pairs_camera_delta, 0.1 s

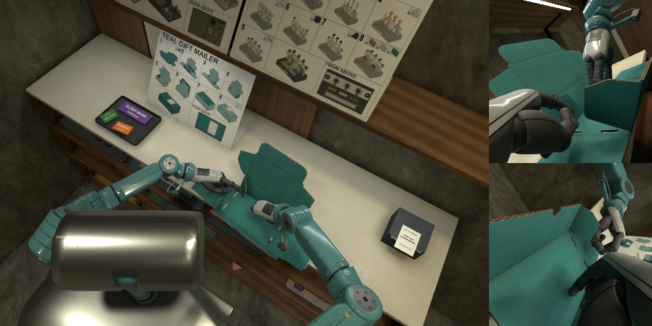R 71 177 1226, 10 30 95, -84 -48 24, 40, tips 12 8 124, 14 82 125, 6 43 73. L -70 107 1275, 46 64 61, -89 36 28, 0, tips 33 -78 95, 29 -109 122, 5 -40 64. Base. Camera 1945, 5 -53 -85

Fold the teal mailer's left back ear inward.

R: position x=+1 y=+8 z=+8 rotation rx=-1.0 ry=+0.2 rz=-0.1 grip=+8 thumb thumb_x=+3 thumb_y=-3 thumb_z=+0 index index_x=+1 index_y=+7 index_z=+0 middle middle_x=+0 middle_y=+0 middle_z=+0 | L: position x=+22 y=+2 z=+12 rotation rx=+3.5 ry=+3.1 rz=+3.0 thumb thumb_x=+0 thumb_y=+0 thumb_z=+0 index index_x=+1 index_y=-1 index_z=+0 middle middle_x=+0 middle_y=+0 middle_z=+0 | base forward=+0 left=+0 turn_left=+0.0
